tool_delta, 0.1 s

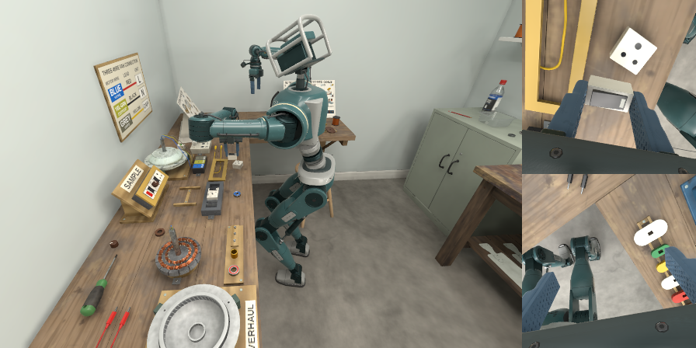R -32 355 1500, 0 100 0, 28 0 96, 110. L -148 575 1082, 0 100 1, 100 0 7, 44. Base. Camera 675, 0 54 84, 100 0 0

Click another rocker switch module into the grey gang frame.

R500500500500500500500 L446485500500499500489 B500500500
